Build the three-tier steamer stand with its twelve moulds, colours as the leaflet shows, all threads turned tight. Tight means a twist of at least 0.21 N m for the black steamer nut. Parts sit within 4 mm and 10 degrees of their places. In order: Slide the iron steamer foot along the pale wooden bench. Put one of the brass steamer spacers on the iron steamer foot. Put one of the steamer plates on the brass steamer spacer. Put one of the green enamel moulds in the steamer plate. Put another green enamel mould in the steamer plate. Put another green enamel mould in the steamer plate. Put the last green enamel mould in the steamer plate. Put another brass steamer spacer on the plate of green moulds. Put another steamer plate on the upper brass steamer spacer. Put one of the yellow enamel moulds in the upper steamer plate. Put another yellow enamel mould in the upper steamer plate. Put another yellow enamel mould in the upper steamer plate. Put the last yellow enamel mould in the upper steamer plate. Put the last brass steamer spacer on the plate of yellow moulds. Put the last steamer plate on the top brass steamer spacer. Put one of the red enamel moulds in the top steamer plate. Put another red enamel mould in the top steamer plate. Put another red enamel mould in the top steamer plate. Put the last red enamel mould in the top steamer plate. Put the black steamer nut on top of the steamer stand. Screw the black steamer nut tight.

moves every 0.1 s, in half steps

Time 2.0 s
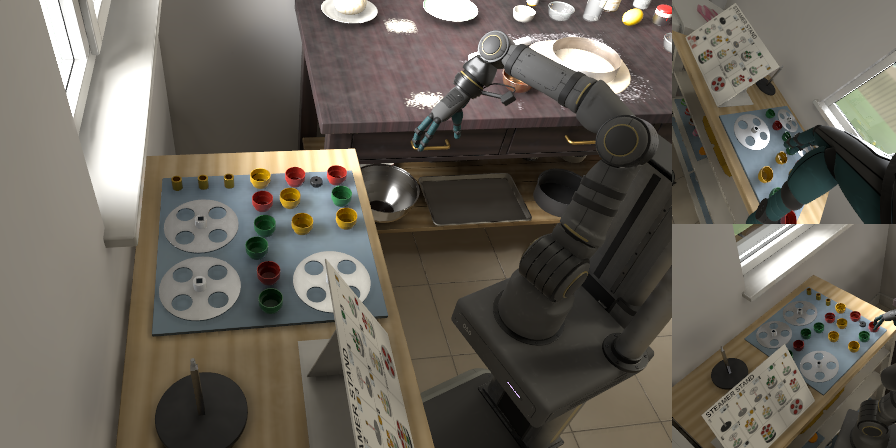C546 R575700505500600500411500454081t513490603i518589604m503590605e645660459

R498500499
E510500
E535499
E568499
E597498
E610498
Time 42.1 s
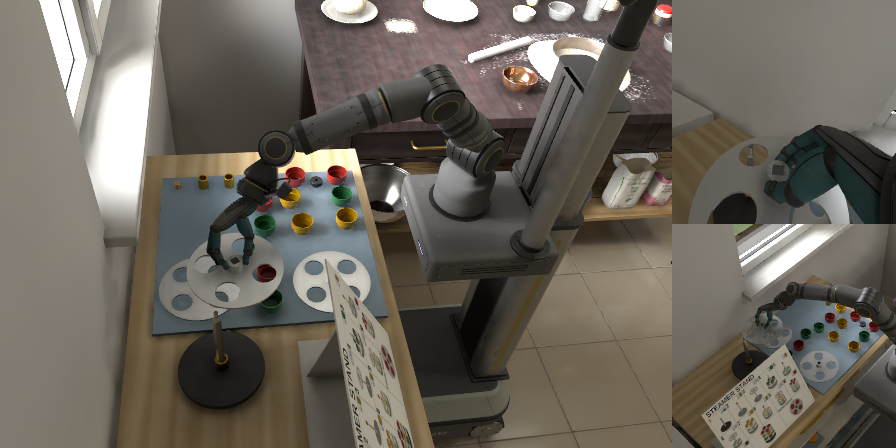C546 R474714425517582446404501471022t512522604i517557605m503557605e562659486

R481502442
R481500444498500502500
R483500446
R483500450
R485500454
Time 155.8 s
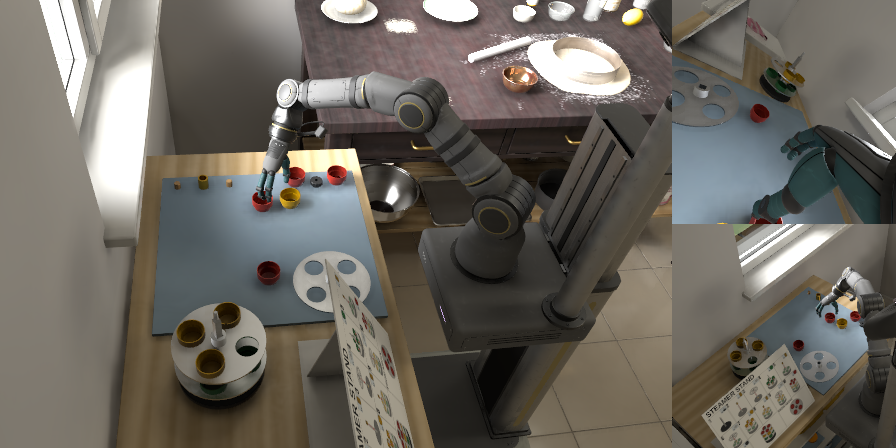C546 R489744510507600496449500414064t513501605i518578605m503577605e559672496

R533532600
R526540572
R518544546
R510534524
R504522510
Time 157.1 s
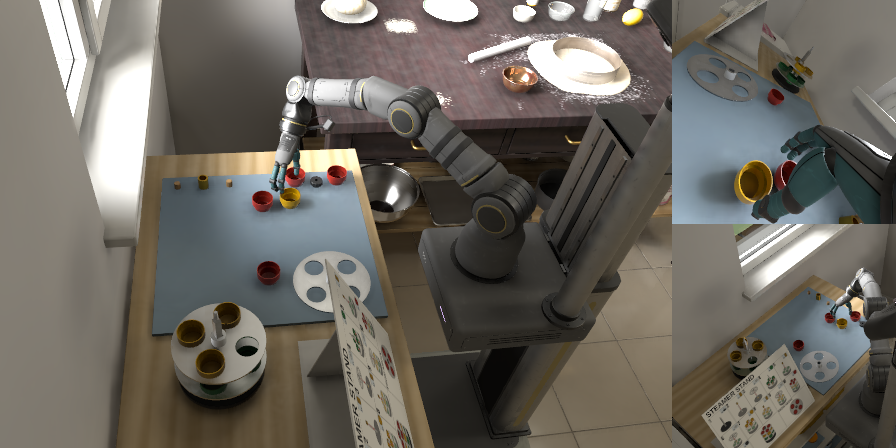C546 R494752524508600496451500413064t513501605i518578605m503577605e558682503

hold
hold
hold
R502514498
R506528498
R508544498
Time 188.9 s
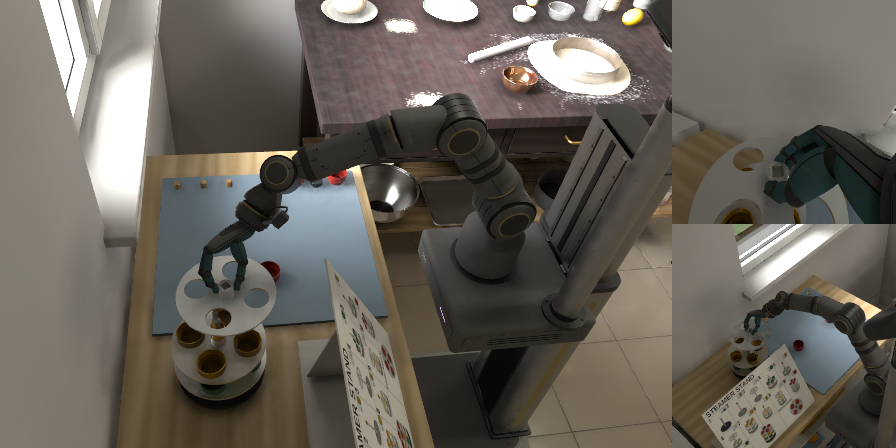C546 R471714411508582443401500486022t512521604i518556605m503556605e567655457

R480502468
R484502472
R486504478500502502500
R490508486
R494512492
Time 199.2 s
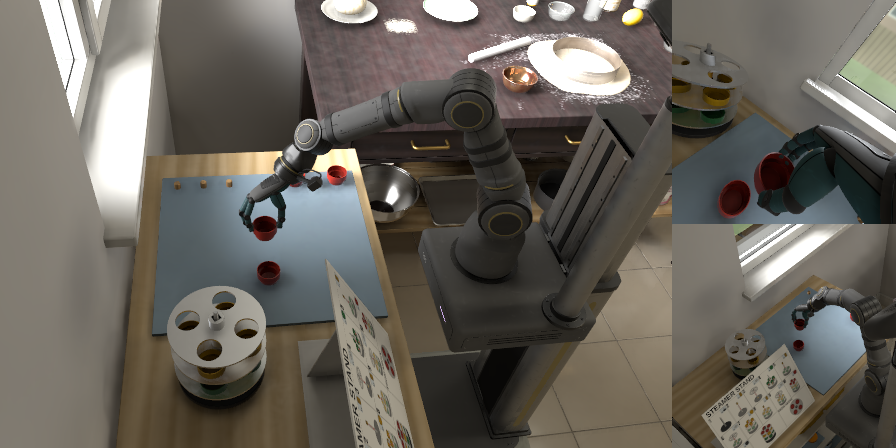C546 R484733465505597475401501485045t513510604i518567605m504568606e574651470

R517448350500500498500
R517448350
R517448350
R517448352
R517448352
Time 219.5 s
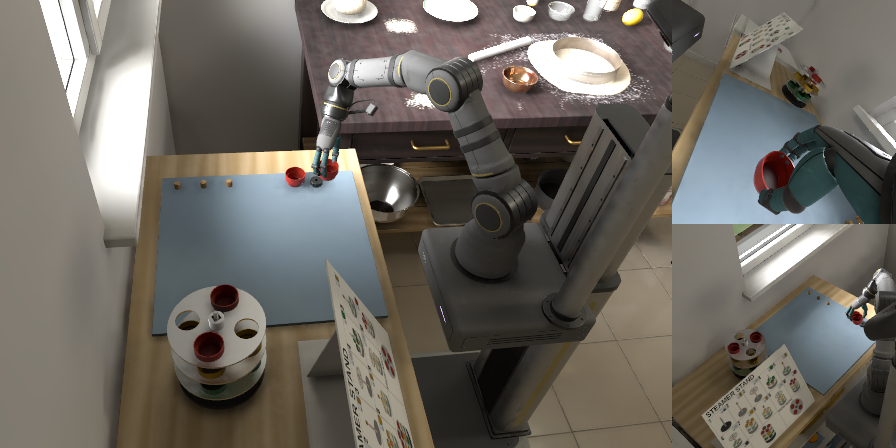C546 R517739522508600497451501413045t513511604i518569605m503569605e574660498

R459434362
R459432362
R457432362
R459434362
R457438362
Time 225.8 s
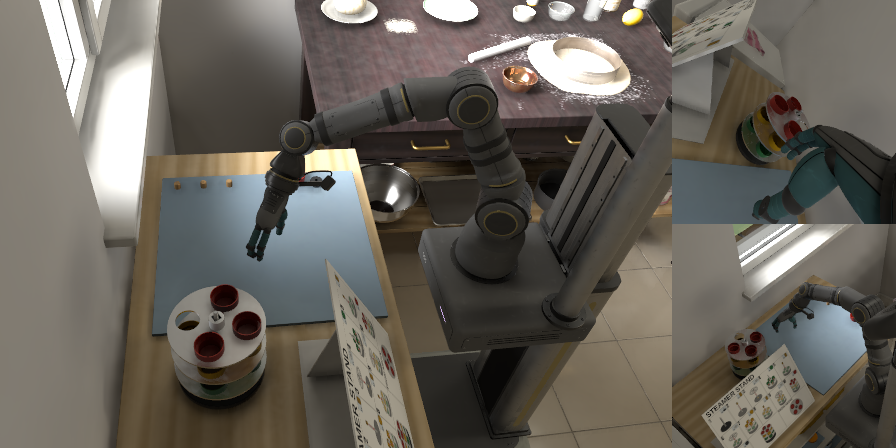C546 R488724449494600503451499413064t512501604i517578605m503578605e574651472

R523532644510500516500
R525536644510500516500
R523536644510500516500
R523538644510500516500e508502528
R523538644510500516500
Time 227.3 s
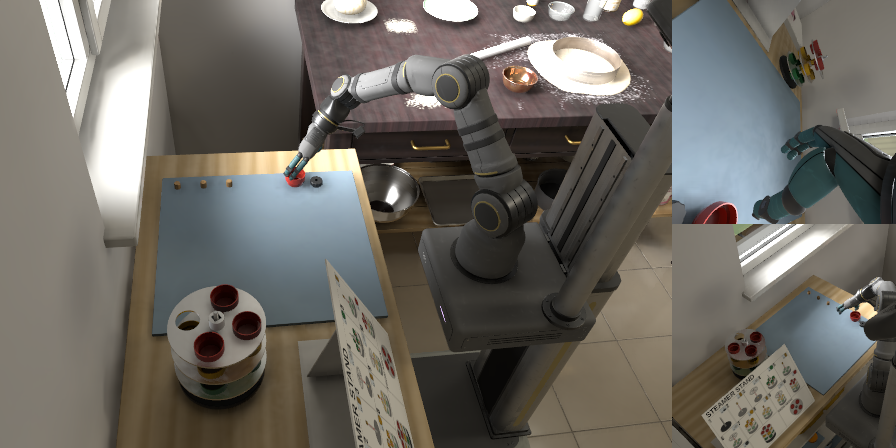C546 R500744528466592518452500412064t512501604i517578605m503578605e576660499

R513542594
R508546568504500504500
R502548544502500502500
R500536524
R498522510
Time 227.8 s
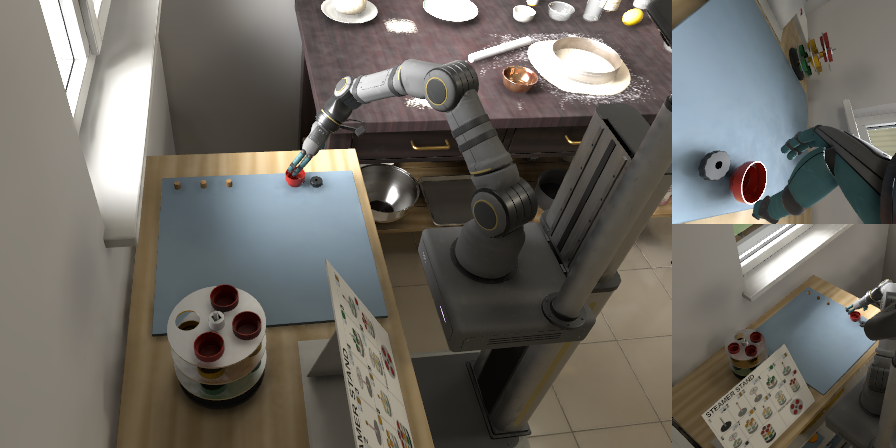C546 R502752541464591520452500412064t512501604i517578605m503578605e574668507

hold
hold
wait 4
R500498496
hold
hold
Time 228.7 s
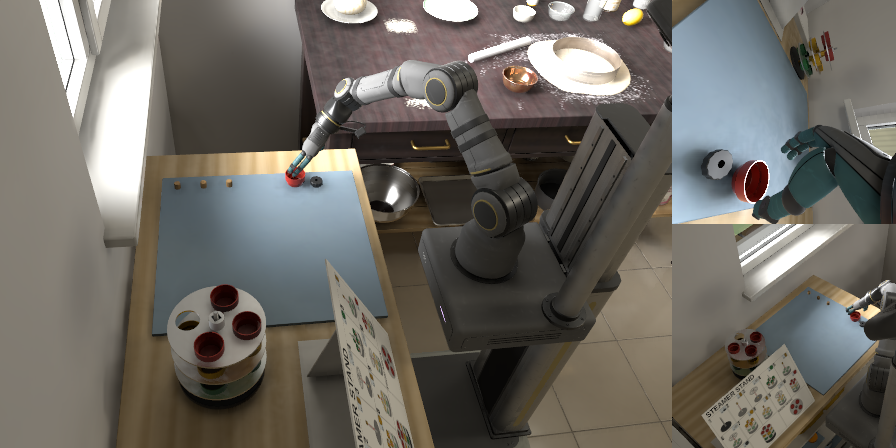C546 R502753542463591521452501412064t512501604i517578605m503578605e574668507

R498500498
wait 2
R494514502
R490528506
R486542508
R484546508
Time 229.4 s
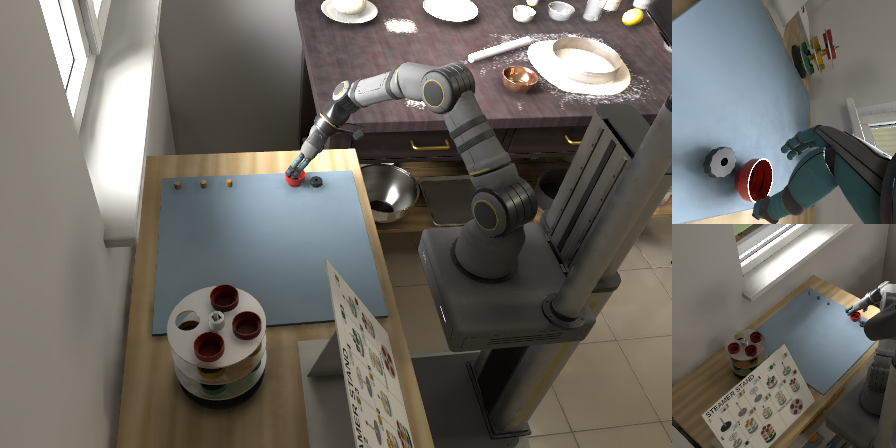C546 R501756542463591521452501412064t512501604i517578605m503578605e573671509

R486544508
R488538506
R492526506
R494514502
hold
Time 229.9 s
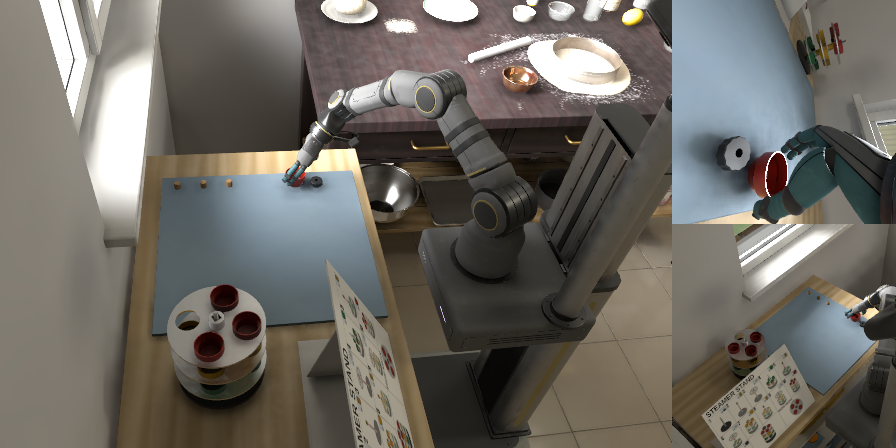C546 R499763543463591521452500412064t512501604i517578605m503578605e571676511

hold
hold
R500502500t500503500i500497500m500497500
Rt500509500i500491500m500492500
R500504500t500512500i500488500m500488500
Rt500504500i500496500m500495500
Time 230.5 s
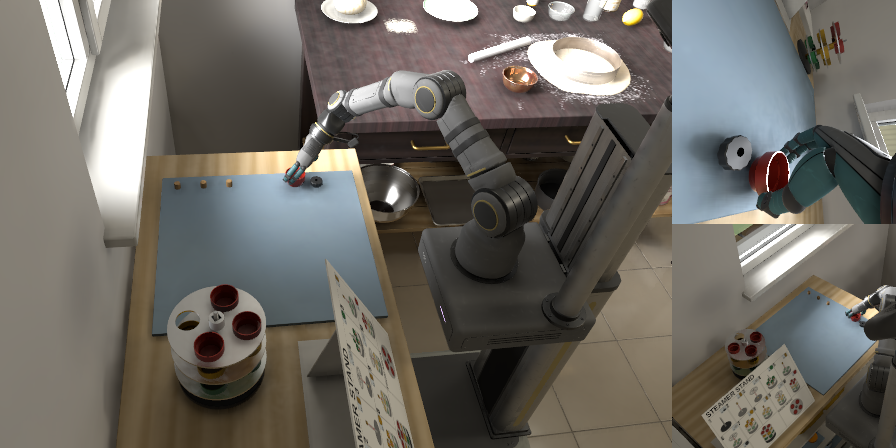C546 R499764544463591521452501412048t512509605i517569605m503569605e571676511

R498504500t501504500i500497500
Rt501509500i500495500m500500499
Rt501514498i500492499m500497499
R500496498t501513499
R500472498t501514498i500489499m500495500
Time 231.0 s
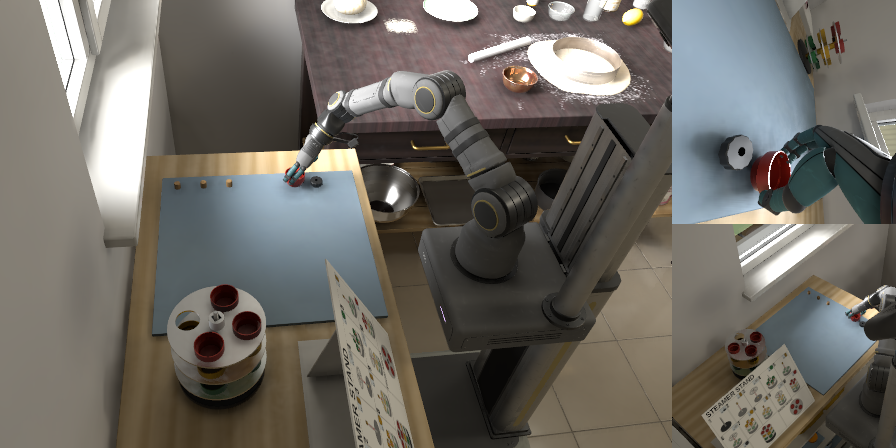C546 R498764544463591521452501412046t513511604i518569605m503569605e570676512

R498442492
R490412470
R480398442
R469398410
R463406388
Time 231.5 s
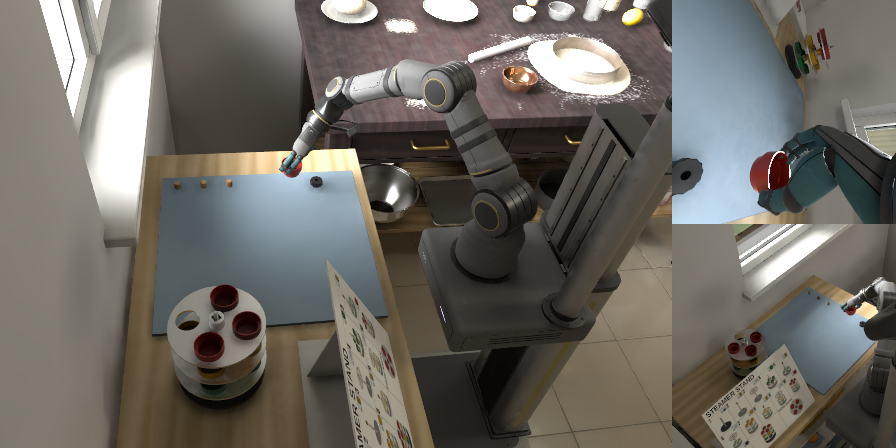C546 R495748535463591521452501412046t513510604i518568605m503568605e573667505

R459416372
R459422366
R457426362
R457428362
R457430360
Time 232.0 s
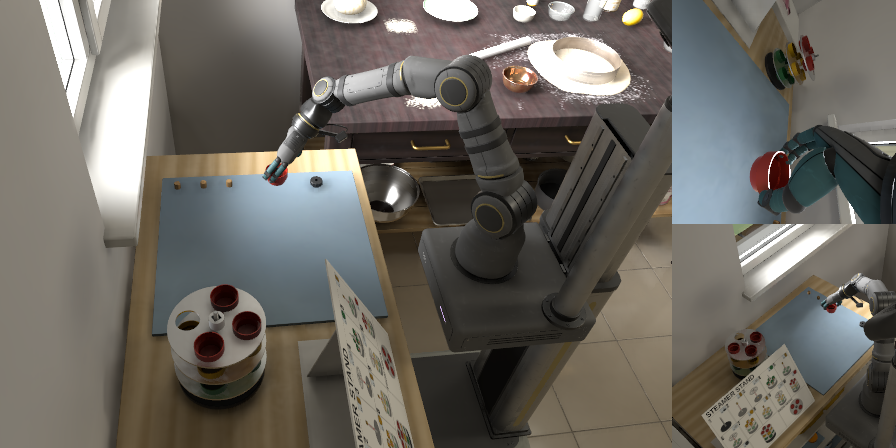C546 R487734510463591521452501412046t513510604i518568605m503568605e575656491

R457430360
R457430360
R455430360
R455436358
R453444356
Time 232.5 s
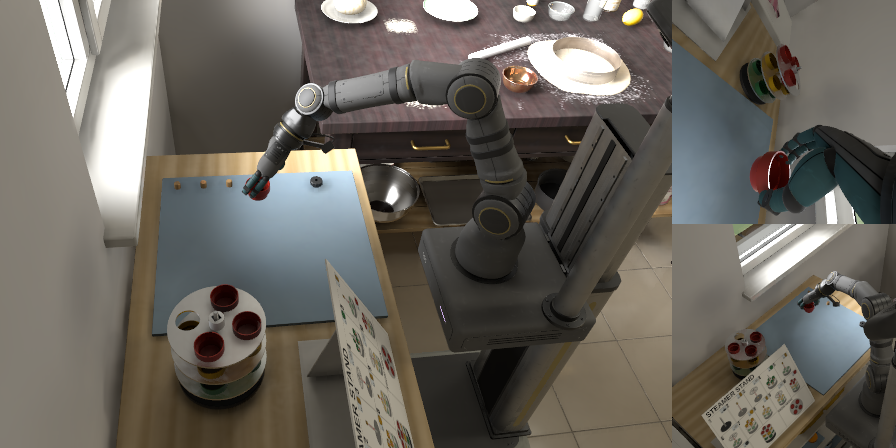C546 R479721483464591521452501412045t513510604i518568605m503568605e577651480

R453458352
R451468350
R451480346
R451488346
R451496346
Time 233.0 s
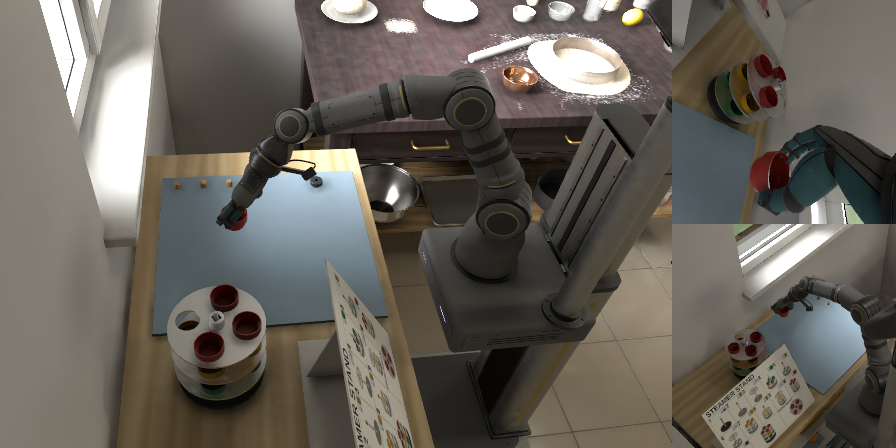C546 R470716455464591521452501412045t513510604i518568605m503568605e573651472

R451498346
R453500346
R453500346
R455500350
R455502358
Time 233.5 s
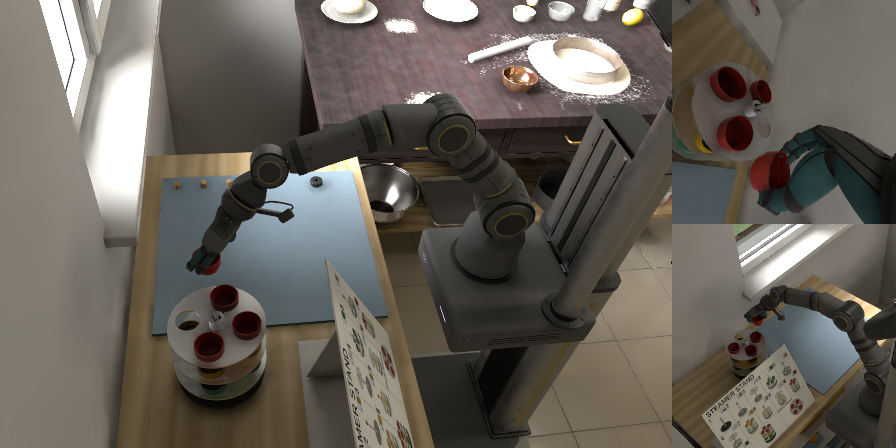C546 R461716429464591521452501412045t513510604i518568605m503568605e563658461

R461504372
R465510388
R473520414
R482528440
R490524466
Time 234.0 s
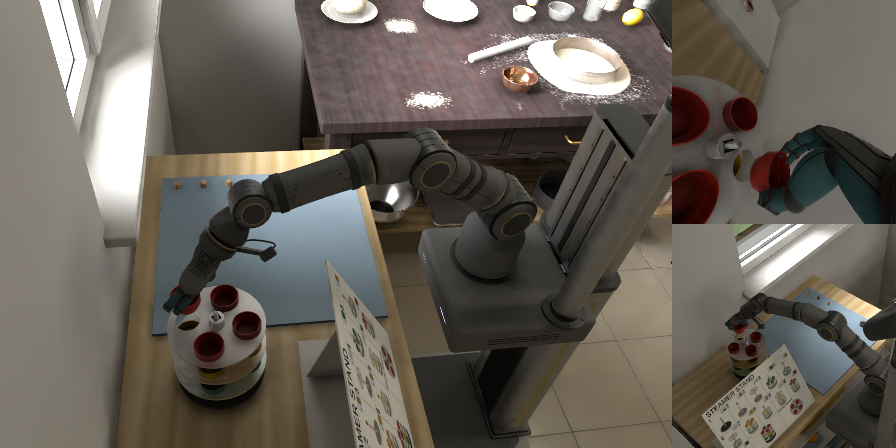C546 R454719407464591521452501412045t513510604i518568605m503568605e555668450

hold
R498506496
hold
hold
hold
hold
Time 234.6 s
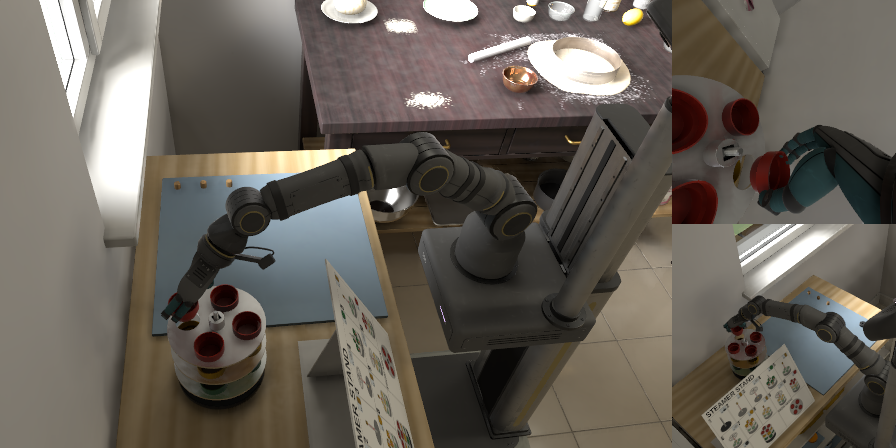C546 R454721406463591521452501412045t513510604i518568605m503568605e554670448

hold
hold
R500498504
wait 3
R500498502
hold
hold
R504510502
R506520500498500500500
R506530500
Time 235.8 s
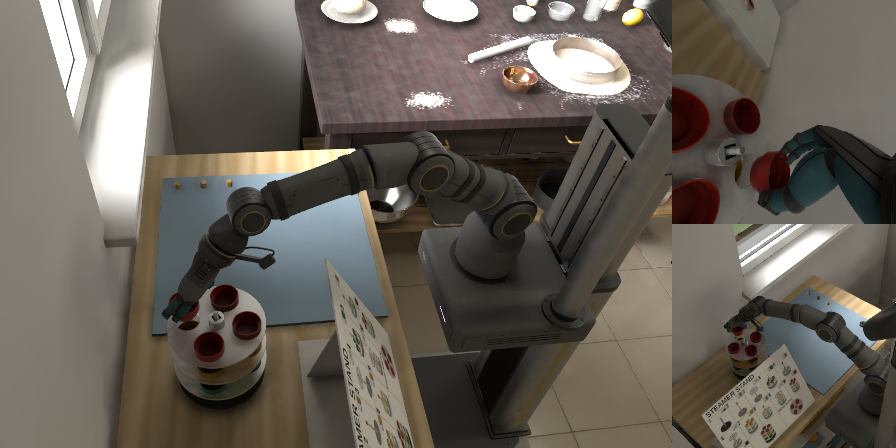C546 R454722406463591521452500412045t513510604i518568605m503568605e554669449

R504532500
R502532502
R502532502
R500528502
R500524502
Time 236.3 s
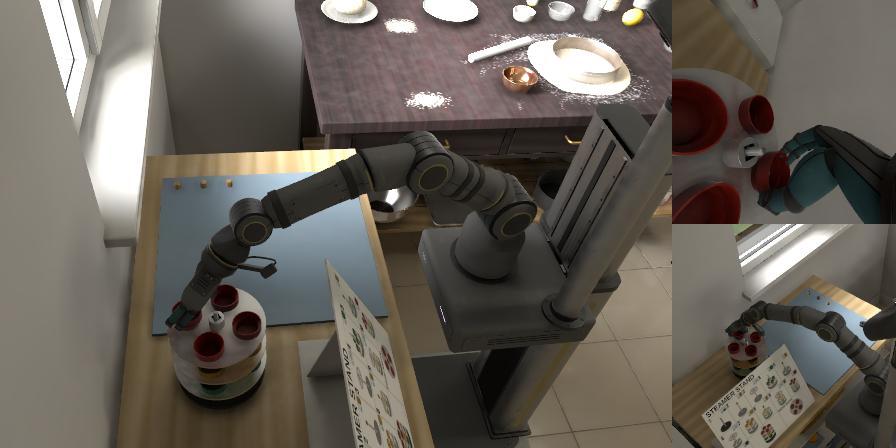C546 R455727406463591520452500412045t513510604i518568605m503568605e554670449

R500516502i499490499m501495499
hold
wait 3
Rt500511499i499492499m500496499
R500500502t500504500i500497500m500499500
R500498502t500499500i500501500m500501500
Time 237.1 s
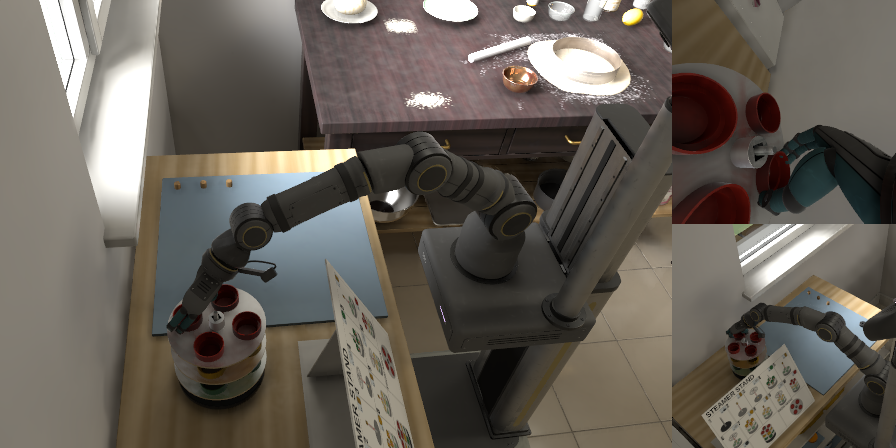C546 R455730406463591520452500412046t513510604i517569605m504568605e554670449

R500492502t500499500m500502500
R504472508t500498500i500502500m500502500
R508454518t500498500i500503500m500503500
R522446552t500495500i500506500m500505500
R537452588498500496500t500494500i500506500m500506500
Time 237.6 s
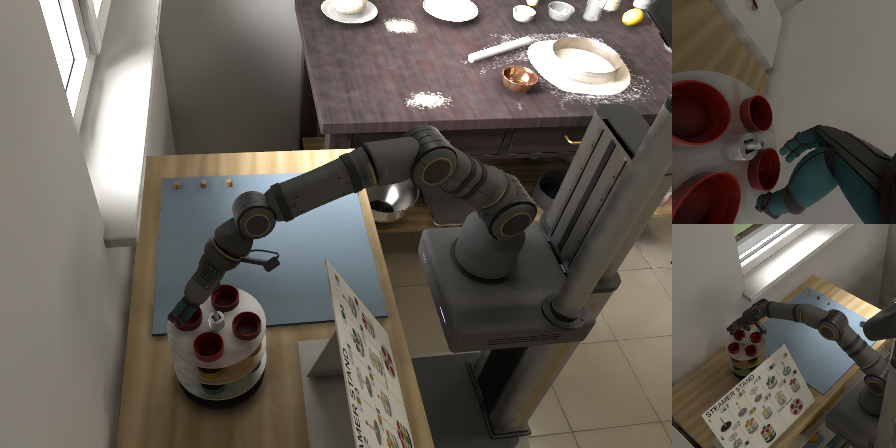C546 R456724410463591520452500412056t512505605i518574605m504573605e555667451

R547466620496500494500i500504500e550432566
R555480638496500492500e554438572
R559490646496500490500
R559496650496500488500
R559496650494500488500
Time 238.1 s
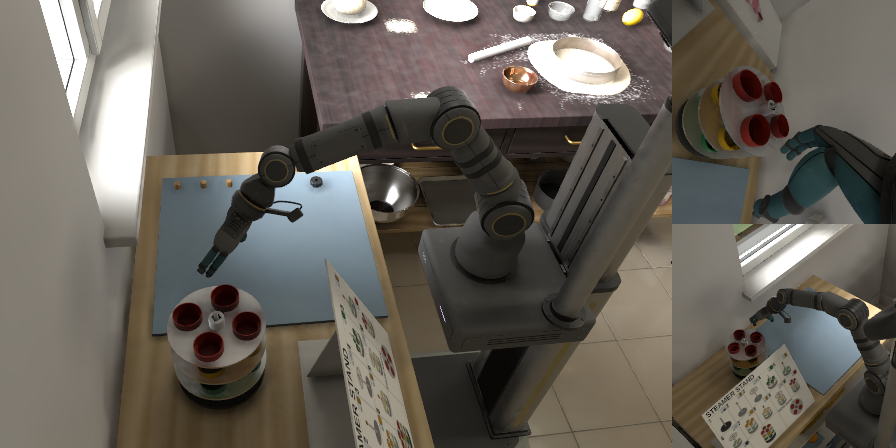C546 R466721433467593518452500412062t512502605i518577605m504576605e565656464

R559498650492500486500
R559500652492500486500
R559500652492500484500
R559506650492500484500
R559510650494500484500
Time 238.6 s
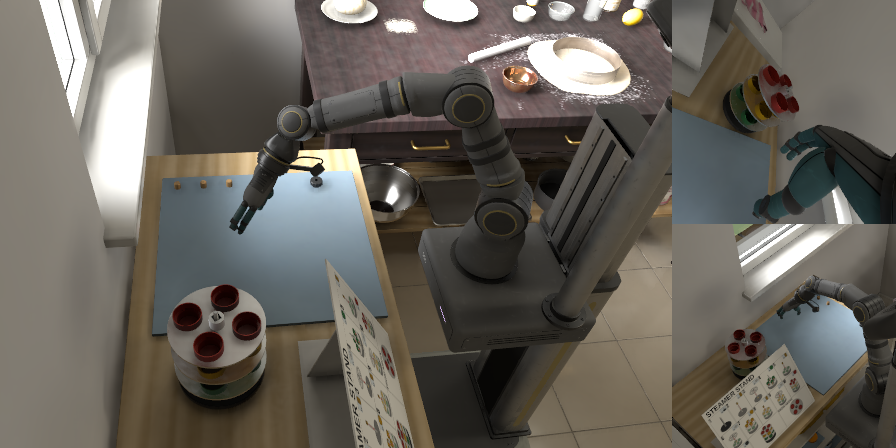C546 R479721463476596513452500412062t512502605i518577605m504577605e573651474

R557522650492500484500
R557530648492500484500
R555540646492500484500
R555548644492500484500
R555552642494500484500
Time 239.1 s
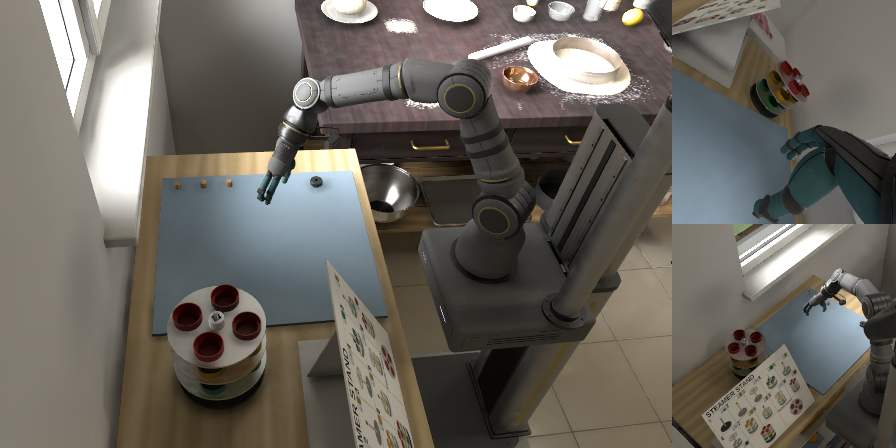C546 R490728491486599508452500412062t512502605i518577605m504577605e574653483

R555556640494500486500
R555556640494500486500
R555558640494500486500
R555558640494500486500
R555558638494500488500
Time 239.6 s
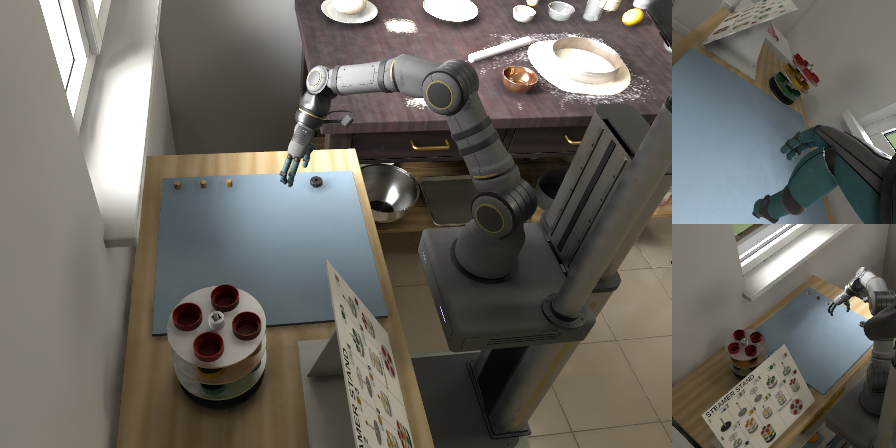C546 R500738517495600503452500412062t512502605i518577605m504577605e571661495

R553558632494500490500
R551558626496500492500
R543558610498500492500
R537558592
R526558566500500496500
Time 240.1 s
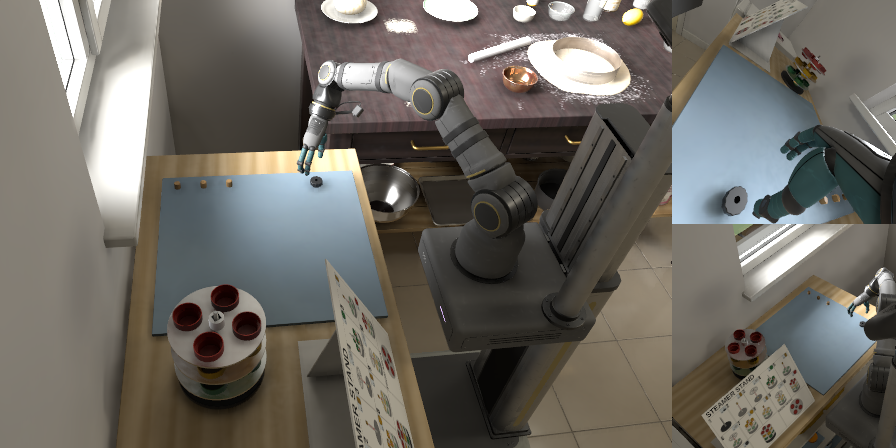C546 R509748538500600500452500412062t512502605i518577605m504577605e569674508

R516554542
R508540522
hold
R502510502
hold
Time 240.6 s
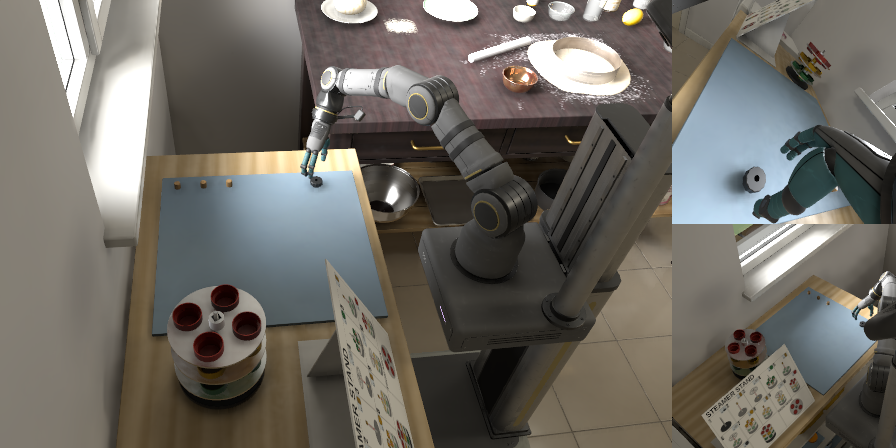C546 R511756543500600500452501412062t512502605i518577605m504577605e568680512

hold
hold
hold
hold
R498500498
R498500496
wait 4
R502514500t500505500i500495500m500495500
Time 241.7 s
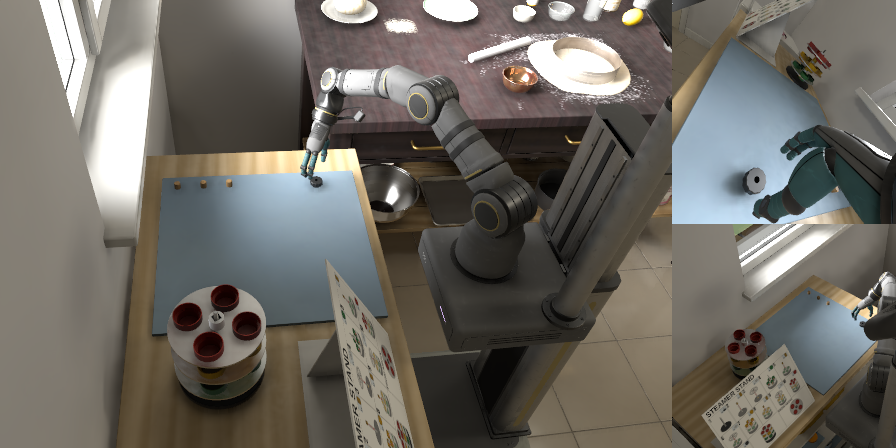C546 R511756543500600501452501412062t512502605i518577605m504577605e568680512

R504530500
R504544498i500495500m500495500
R504550498t500504500i500495500m500495500
R504548498t500504500
R504542498t500504500m500499500
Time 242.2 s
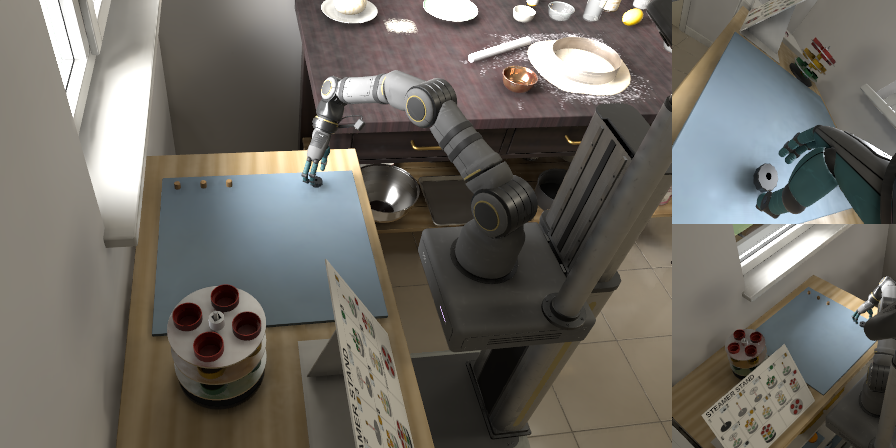C546 R512763542501600500452501412049t513508605i518569605m504569605e567683513

R502528500t500501500m500499500
Rt500502500i500498500m500498500
Rt500501500i500499500m500499500
hold
Ri500501500
hold
Rt500502500i500497500m500497500
R500500498t500508500i500491500m500491500
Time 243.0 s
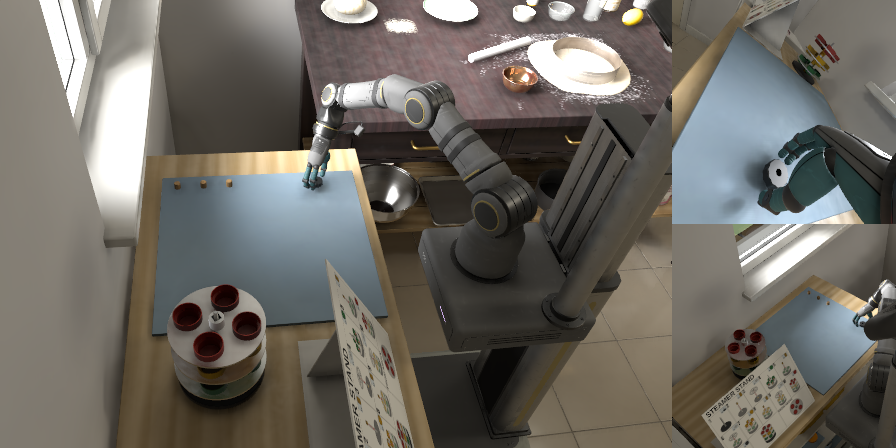C546 R512767542500600501452501412044t513511605i518568605m504567605e567684514

R500502500t500512500i500488500m500488500
Rt500511500i500489500m500489500
R500504500t500504500i500494500m500494500
Rt500502499i500498499m500499499
R500506500t501509497i500496498m500499498
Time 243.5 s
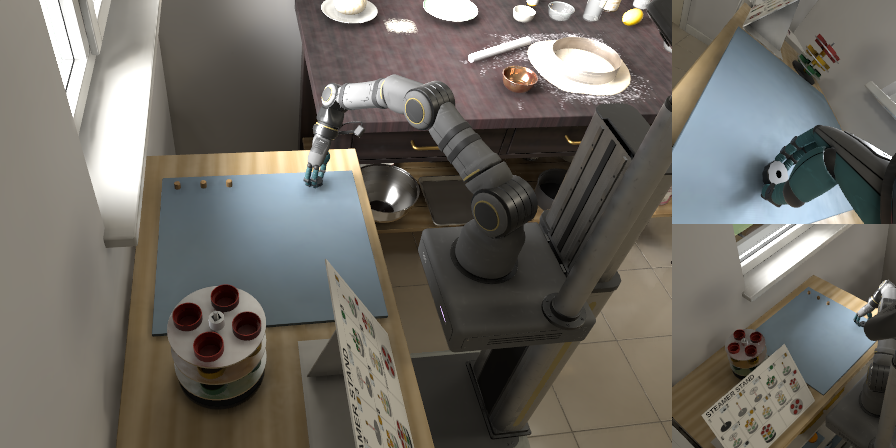C546 R512767542500600501452501412028t513517605i518557606m504557606e567685514

R500504500t501515496i500493497m500497498
R498496498i500492498
R498472494m500496499
R494446486m500495499
R486426460t501508499i499494499m500497499
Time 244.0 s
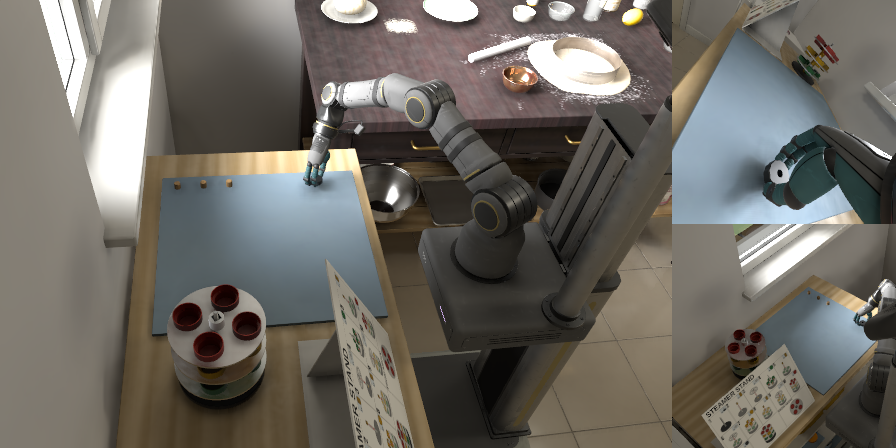C546 R512766542500600501452501412026t512519604i518557605m504558605e567683513

R476418426
R463424394
R457434374t501511498m500497499
R453444362t501512497i500493498m500496499e498430428
R451448358t502514497i500492498
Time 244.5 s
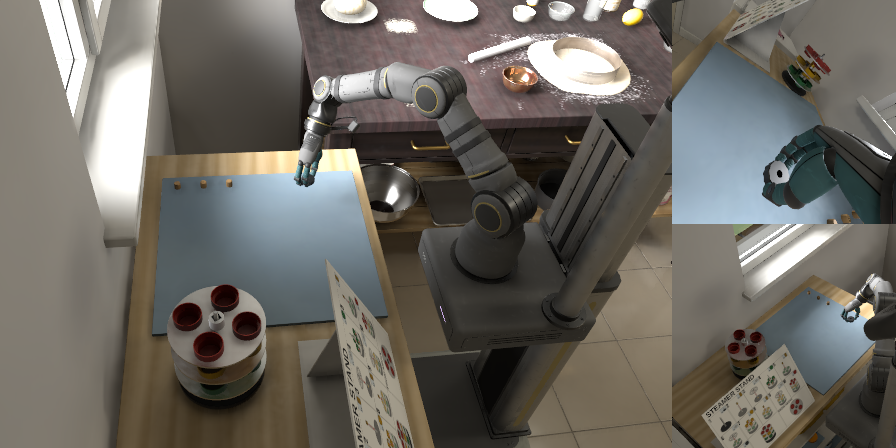C546 R506751524500600501452501412027t513519604i518557605m504558605e568669503

R451450356
R451452356
R451452356t501511498i499493498
R451452356t501508498i499494498m500497499
R451452354i499494499
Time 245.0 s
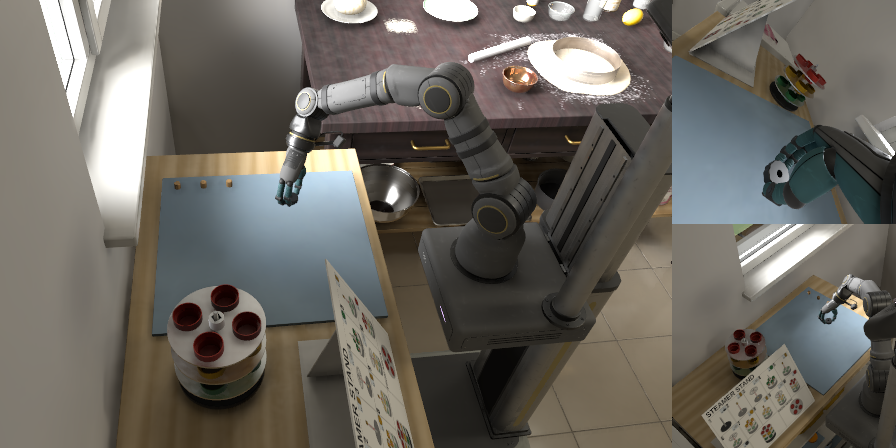C546 R496742497500600501452501412026t513519604i518557605m504558605e568660490

R451452354t501509498
R451452354
R451452356
R451452356
R451452356
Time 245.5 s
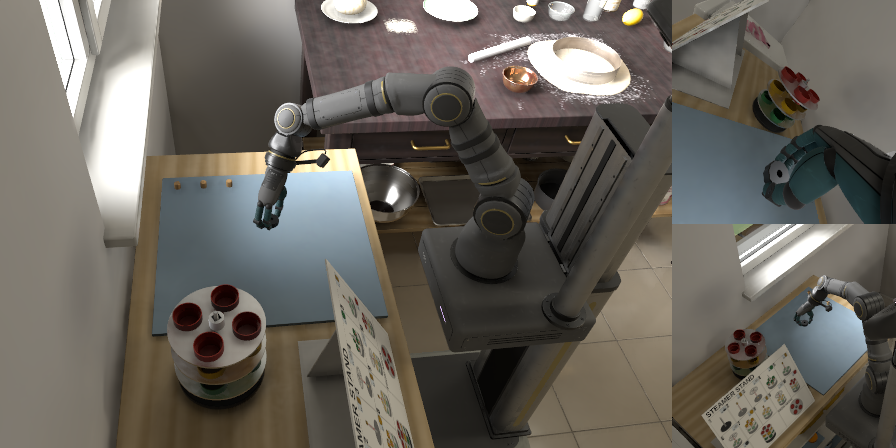C546 R488734472501600501452501412027t513519604i517558605m504558605e567656480

R451452356
R451452356
R451452356
R451452356
R453456362
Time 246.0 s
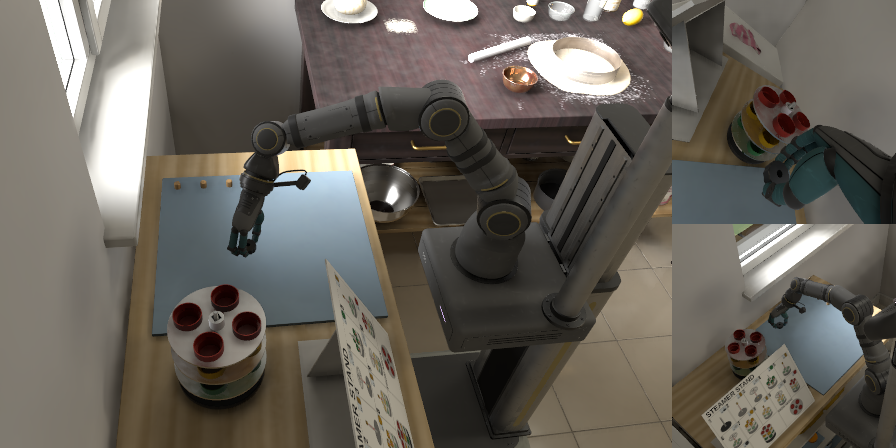C546 R477724443501600501452501412027t513519604i517558606m504558605e562658471

R455456368t500510498i500493498
R459462382t500512498i500492498m500496499
R465466396t501513497
R471474414
R478480432t501511498i500493498
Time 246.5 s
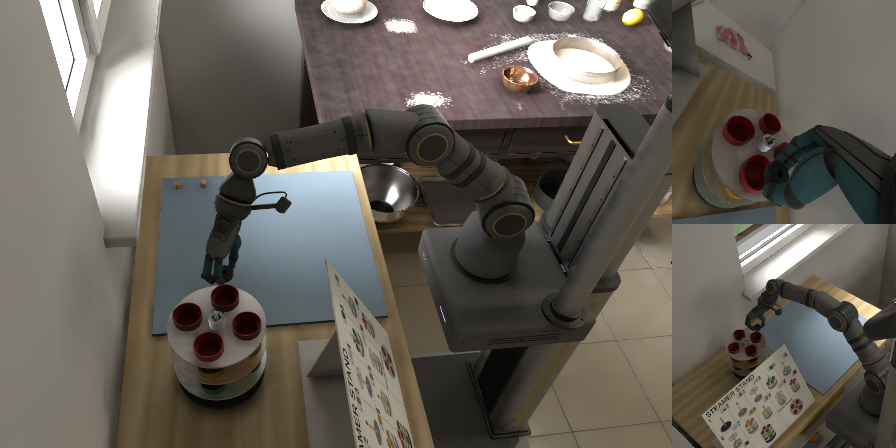C546 R470717422501600501452501412026t512519604i518557605m503558605e555665461

R484486454t501509498i500494498m500497499
hold
hold
hold
hold
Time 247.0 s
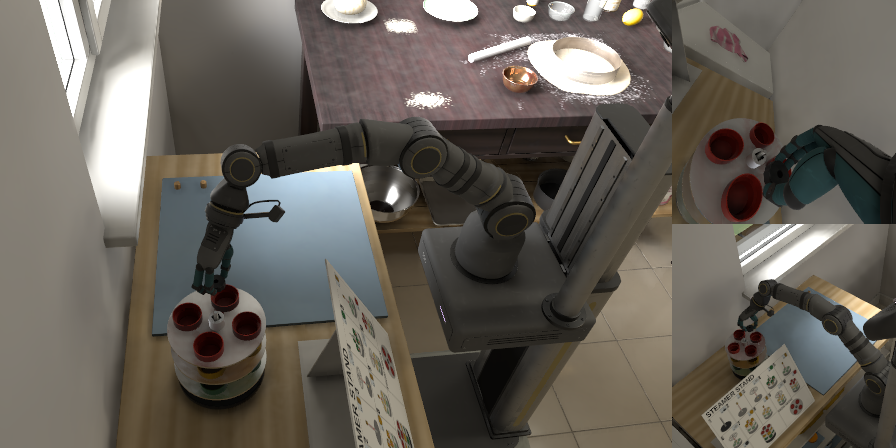C546 R467715414501600501452501412027t512519604i518557605m503558605e553669458

hold
hold
hold
R500498504
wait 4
R502500488
R502502474
